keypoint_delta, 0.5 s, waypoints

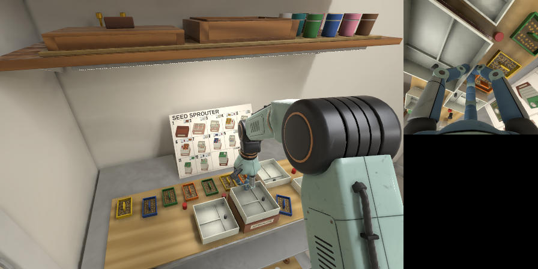R 171 575 492, 4 100 -5, -31 6 95, 0, tips 0 -10 146, 5 4 146, -6 4 146. Base. Head -16 34. Camera 662, 0 56 83, 100 0 0

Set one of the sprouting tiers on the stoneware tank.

R500500500506499480493502519t500491500i510505500m491505500 B500500500
